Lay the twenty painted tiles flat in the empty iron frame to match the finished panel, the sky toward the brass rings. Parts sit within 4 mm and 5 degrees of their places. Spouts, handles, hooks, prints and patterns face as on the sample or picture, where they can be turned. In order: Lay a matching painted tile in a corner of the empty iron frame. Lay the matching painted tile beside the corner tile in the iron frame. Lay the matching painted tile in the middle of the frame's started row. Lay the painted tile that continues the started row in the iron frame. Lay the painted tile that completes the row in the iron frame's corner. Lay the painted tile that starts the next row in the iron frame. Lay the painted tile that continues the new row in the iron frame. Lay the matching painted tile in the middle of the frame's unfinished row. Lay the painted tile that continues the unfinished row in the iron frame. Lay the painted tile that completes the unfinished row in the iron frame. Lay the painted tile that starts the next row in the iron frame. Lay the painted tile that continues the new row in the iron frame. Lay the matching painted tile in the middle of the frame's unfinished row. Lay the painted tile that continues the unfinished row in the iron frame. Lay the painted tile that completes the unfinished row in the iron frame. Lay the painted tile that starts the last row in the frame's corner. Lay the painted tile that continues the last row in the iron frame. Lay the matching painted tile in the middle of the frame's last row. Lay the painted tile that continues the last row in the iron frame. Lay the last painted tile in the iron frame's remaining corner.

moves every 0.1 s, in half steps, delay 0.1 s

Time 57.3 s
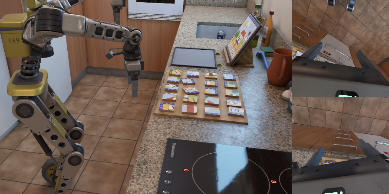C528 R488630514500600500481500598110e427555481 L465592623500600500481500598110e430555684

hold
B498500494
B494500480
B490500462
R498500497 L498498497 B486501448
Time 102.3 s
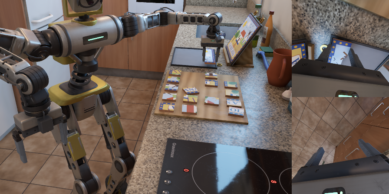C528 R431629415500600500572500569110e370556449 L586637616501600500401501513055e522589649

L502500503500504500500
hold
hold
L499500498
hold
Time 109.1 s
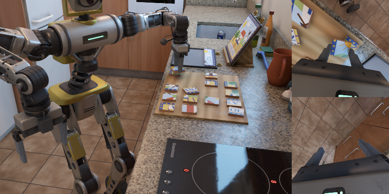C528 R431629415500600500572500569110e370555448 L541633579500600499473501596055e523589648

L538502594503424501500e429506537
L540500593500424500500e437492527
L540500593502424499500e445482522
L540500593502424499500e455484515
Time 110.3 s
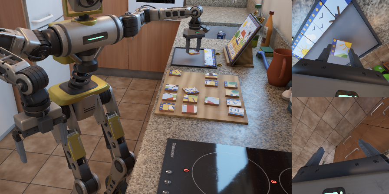C528 R431629415500600500572500569110e370555449 L567633642500600500411500454055e498588660

L542510592502424499500e531496492
L541512591502426499500e536498488
L535512582502432499500e542498487
L532510570502442499500
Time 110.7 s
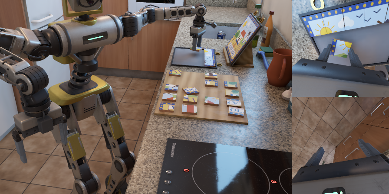C528 R431629415500600500572500569110e370555448 L576635663500600500452500412055e504588658

L523508549502460499500
L515506526502478499500
L508504509502490499500
L504502502
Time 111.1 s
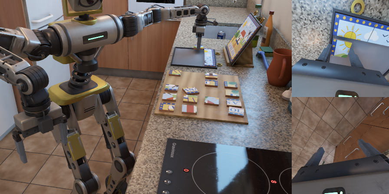C528 R431629415500600500572500569110e370555448 L581637675500600501483501401055e511587655

hold
hold
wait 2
L503502498498502501500
L503504498
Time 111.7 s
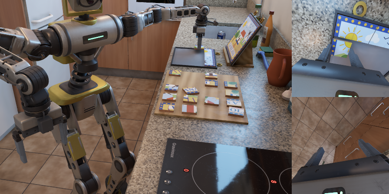C528 R431629415500600500572500569110e370555448 L581638675500600501484501401055e512587655

L502506499500502500500
L500508500
L500512500
L500514500
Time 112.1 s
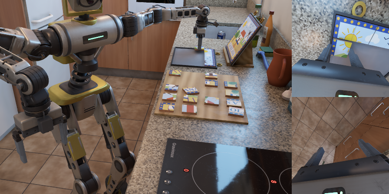C528 R431629415500600500572500569110e370555448 L582639675500600501483501402055e512587655

L501512502
L503508501
hold
hold
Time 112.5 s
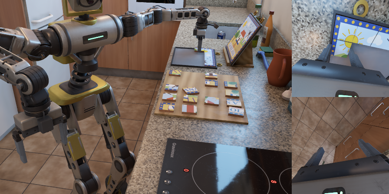C528 R431629415500600500572500569110e370555448 L582642675500600501483501401055e513588655

hold
L500500500500500500512
hold
hold
hold
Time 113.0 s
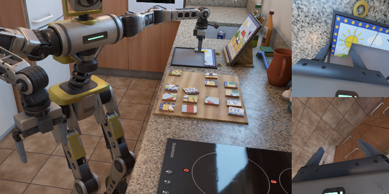C528 R431629415500600500572500569110e370555448 L582642675500600501483501401067e513588654

L500490500
L502474499
L500464486
L497466463e489498505
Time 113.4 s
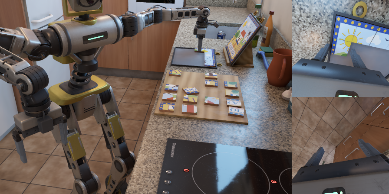C528 R431629415500600500572500569110e370555448 L582639675500600501483501402067e513587654

L494474432e481506508
L492482400e481508508
L492488378500502500500e489504505
L489494371e500504500
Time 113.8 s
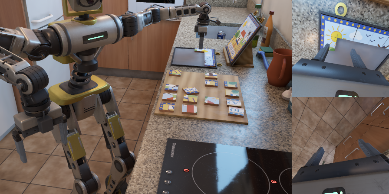C528 R431629415500600500572500569110e370555448 L581633660500600501483501402067e510587656

L489498368498502501500e511504495
L488500366e522500490
L488500366e535496484
L489500368498502501500e545494477
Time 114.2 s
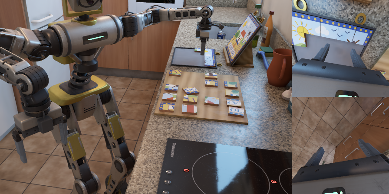C528 R431629415500600500572500569110e370555449 L579632631500600501481501402067e511588655

L489502368e552496470
L489500368
L489500368
L488502369498502501500
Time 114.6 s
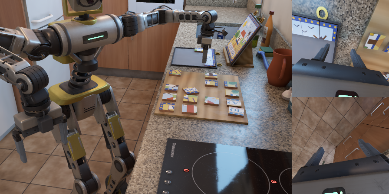C528 R431629415500600500572500569110e370555448 L576632602500600501480501402067e523586649

L491500370
L491500370
L491500370499502498500
L489502371
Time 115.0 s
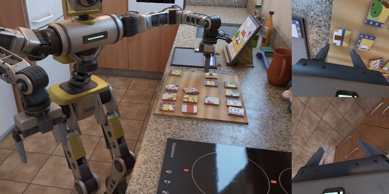C528 R431629415500600500572500569110e370555448 L573632573500600501479501402067e538583635

L489504371
L491508370498502501500e548488391
L491510370
L489510371
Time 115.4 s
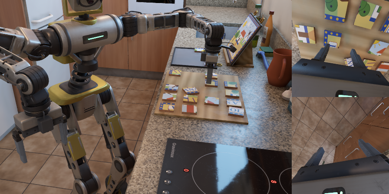C528 R431629415500600500572500569110e370555448 L571633544500600501478501402067e551581612

L489510382
L492508400499502498500
L494508430
L498506461
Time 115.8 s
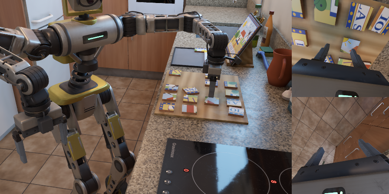C528 R431630415500600500572500569110e370555448 L569635518500600501477501403067e555581588

L501504483
hold
L500500500
hold
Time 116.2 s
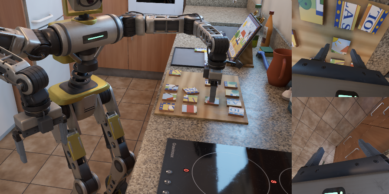C528 R431629415500600500572500569110e370555448 L568636512500600500477500403067e555581583

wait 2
L501510502
L501518502498500501500
L501520502
L502514499
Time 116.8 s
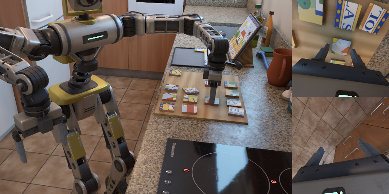C528 R431629415500600500572500569110e370555448 L568638512500600500477500403067e555582583

hold
L500502500
hold
hold
L500500500500500500481
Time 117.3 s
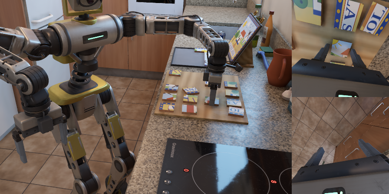C528 R431629415500600500572500569110e370555448 L569640512500600500477500403067e555583583

hold
hold
hold
L500498500
L500486500
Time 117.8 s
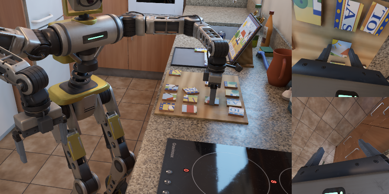C528 R431629415500600500572500569110e370555448 L568640512500600500477500403055e555583584

L500472500500500500504
L501470509
L501476523
L504482557
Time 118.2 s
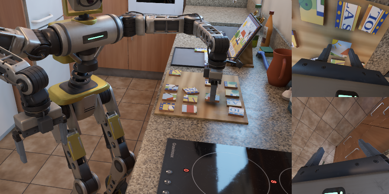C528 R431630415500600500572500569110e370555448 L569636513500600500477500403055e555581584

L506488589502498499500
L506492611
L507496620503498501500
L509500623
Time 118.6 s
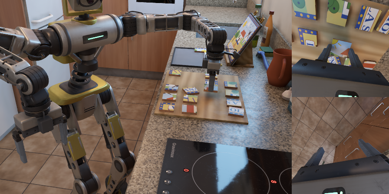C528 R431629415500600500572500569110e370555448 L570633531501600500478500403055e554581601

L509500623503498501500
L508500624
L507500623503498501500
L508500622
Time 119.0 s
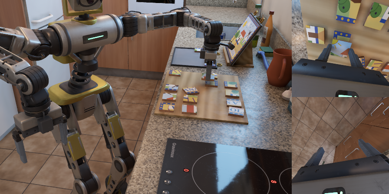C528 R431629415500600500572500569110e370555448 L572633559501600501479501402055e545582625

L509500623503500501500
L509500623504498499500e434514567
Re497506499 L507500623e434518560
L508498622e437518549
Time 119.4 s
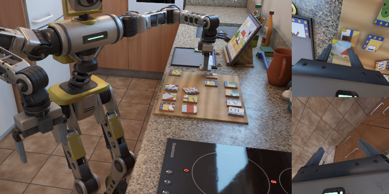C528 R431630415500600500572500569110e370556449 L574633586500600503480503402055e531584642

L508500622503498501500
L508504624
L509504623
L509506623503498498500
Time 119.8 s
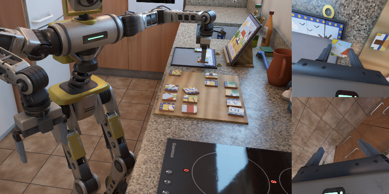C528 R431629415500600500572500569110e370556448 L576633613500600504481504402055e517587652

L509506623e463504517
L508508622503498501500e472508512
L508510617503498501500
L505510602
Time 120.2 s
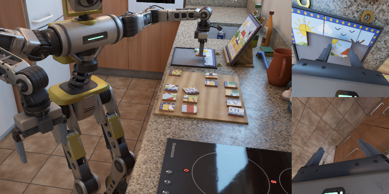C528 R431630415500600500572500569110e370556448 L578635641500600505483505402055e508588656

L504508582
L505506552502500499500
L504504524
L503502508
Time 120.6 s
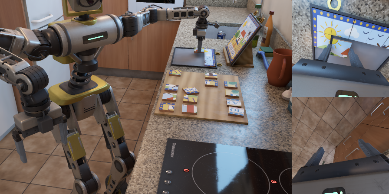C528 R431629415500600500572500569110e370556448 L579637659501600506483506402055e507587657

hold
hold
hold
hold
L499506498502498499500
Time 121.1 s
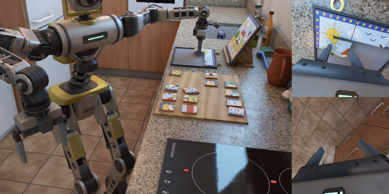C528 R431629415500600500572500569110e370556448 L579637660501600507483507402055e507587657

L502512499
L500516500501500502500
L500516500
L503512501
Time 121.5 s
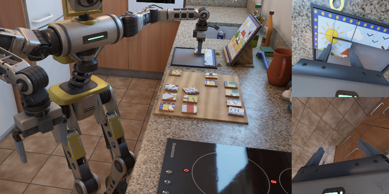C528 R431629415500600500572500569110e370556448 L579640660500600508484508402055e507587657

L504508502
hold
hold
hold
L501500502500500500512
